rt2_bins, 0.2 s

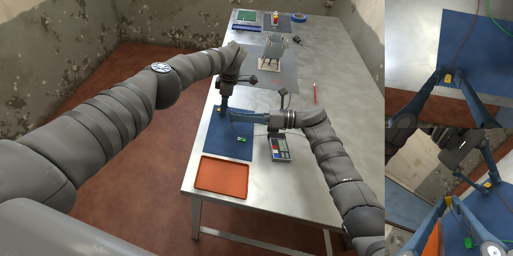R 614 56 894, -8 97 -21, 83 -5 -56, 14. L 719 113 821, 4 0 -100, -99 -12 -4, 28. Camera 93 26 1423, 61 22 -76, 34 -94 0

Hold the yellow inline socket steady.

0 128 128 128 128 128 128 255 128 128 126 128 128 128 197
